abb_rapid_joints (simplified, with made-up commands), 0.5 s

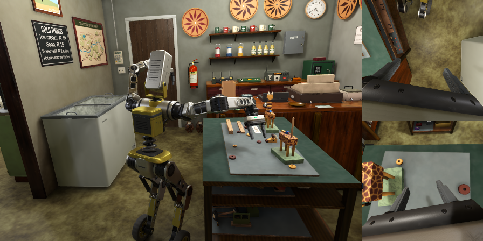R joints 53 122 -63 106 -102 100 125, 127 -647 140, -42 -40 -82, -68 73 -1, 69. L joints 148 23 -129 68 140 -104 32, 448 191 368, 0 0 -100, 0 100 0, 110. Torso joints 348. Base. Camera -1117 -907 635, 81 50 -30, 52 -86 -5
T_ROB_R: MoveAbsJ [52.6,122.3,-62.7,106.5,-102.2,99.8,124.9], v10, fine, tool0;
T_ROB_R: g_MoveTo 68.9;
T_ROB_L: MoveAbsJ [148.4,23.4,-128.6,67.7,140.3,-103.8,31.9], v10, fine, tool0;
T_ROB_L: g_MoveTo 110.0;
Set_torso [348.2];
Set_base [0.0,0.0,0.0];

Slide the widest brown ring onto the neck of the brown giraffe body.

T_ROB_R: MoveAbsJ [54.2,129.2,-76.8,127.3,-100.8,96.6,150.2], v300, fine, tool0;
T_ROB_R: g_MoveTo 65.9;
T_ROB_L: MoveAbsJ [148.4,23.3,-128.6,67.5,140.3,-103.9,31.8], v10, fine, tool0;
Set_torso [347.1];
Set_base [-0.1,0.0,0.0];
